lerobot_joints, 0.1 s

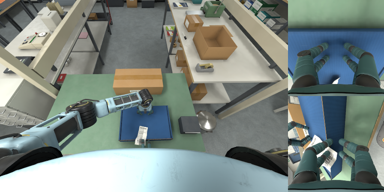R joints -17 15 -77 83 -71 -69 -74, 185 -12 57, 78 3 -63, -63 -1 -78, 13, tips 18 -15 131, 19 15 131, -19 15 131, -19 -24 133. L joints 43 7 -83 68 -135 73 -24, 400 -8 81, 1 0 -100, 2 -100 0, 36, tips 19 26 131, 19 -26 131, -19 -26 131, -19 26 131. Torso joints 920. Base. Head 0 60. Camera 115 -1 803, 50 0 -87, 0 -100 0
{"right_j1.pos": -17.5, "right_j2.pos": 15.3, "right_j3.pos": -77.4, "right_j4.pos": 83.2, "right_j5.pos": -70.8, "right_j6.pos": -68.7, "right_j7.pos": -74.2, "right_grip.pos": 12, "right_thumb_x.pos": 18.5, "right_thumb_y.pos": -14.5, "right_thumb_z.pos": 131.1, "right_index_x.pos": 18.6, "right_index_y.pos": 14.7, "right_index_z.pos": 130.7, "right_middle_x.pos": -18.6, "right_middle_y.pos": 15.3, "right_middle_z.pos": 131.3, "right_ring_x.pos": -18.6, "right_ring_y.pos": -23.9, "right_ring_z.pos": 132.6, "left_j1.pos": 42.7, "left_j2.pos": 7.0, "left_j3.pos": -83.5, "left_j4.pos": 67.6, "left_j5.pos": -134.7, "left_j6.pos": 73.1, "left_j7.pos": -24.1, "left_grip.pos": 32, "left_thumb_x.pos": 18.7, "left_thumb_y.pos": 26.1, "left_thumb_z.pos": 130.6, "left_index_x.pos": 18.6, "left_index_y.pos": -26.1, "left_index_z.pos": 130.6, "left_middle_x.pos": -18.6, "left_middle_y.pos": -25.8, "left_middle_z.pos": 130.9, "left_ring_x.pos": -18.6, "left_ring_y.pos": 26.2, "left_ring_z.pos": 131.0, "t1.pos": 919.8, "forward.pos": 0.0, "left.pos": 0.0, "turn_left.pos": 0.0, "pan.pos": 0.0, "tilt.pos": 60.1}

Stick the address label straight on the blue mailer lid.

{"right_j1.pos": -17.2, "right_j2.pos": 15.0, "right_j3.pos": -76.8, "right_j4.pos": 82.9, "right_j5.pos": -69.4, "right_j6.pos": -68.2, "right_j7.pos": -75.4, "right_grip.pos": 12, "right_thumb_x.pos": 18.5, "right_thumb_y.pos": -14.5, "right_thumb_z.pos": 131.1, "right_index_x.pos": 18.6, "right_index_y.pos": 14.8, "right_index_z.pos": 131.6, "right_middle_x.pos": -18.6, "right_middle_y.pos": 15.9, "right_middle_z.pos": 130.8, "right_ring_x.pos": -18.6, "right_ring_y.pos": 1.1, "right_ring_z.pos": 125.6, "left_j1.pos": 42.5, "left_j2.pos": 6.9, "left_j3.pos": -83.3, "left_j4.pos": 67.0, "left_j5.pos": -134.4, "left_j6.pos": 72.7, "left_j7.pos": -24.6, "left_grip.pos": 32, "left_thumb_x.pos": 18.7, "left_thumb_y.pos": 26.2, "left_thumb_z.pos": 131.5, "left_index_x.pos": 18.6, "left_index_y.pos": -25.6, "left_index_z.pos": 130.9, "left_middle_x.pos": -18.6, "left_middle_y.pos": -25.4, "left_middle_z.pos": 131.1, "left_ring_x.pos": -18.6, "left_ring_y.pos": 26.1, "left_ring_z.pos": 131.3, "t1.pos": 919.0, "forward.pos": 0.1, "left.pos": 0.0, "turn_left.pos": 0.0, "pan.pos": -0.1, "tilt.pos": 60.1}
